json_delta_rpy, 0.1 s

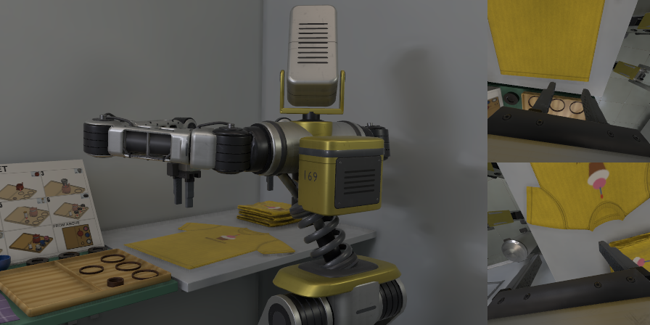R 412 -198 172, 0 0 -100, 100 10 0, 110. L 375 180 172, 0 0 -100, -100 -9 0, 50. Base. Camera -863 765 432, 84 -53 -11, -54 -84 1

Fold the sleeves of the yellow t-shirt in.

{"base": {"forward": 4.2, "left": -0.3, "turn_left": 2.2}}
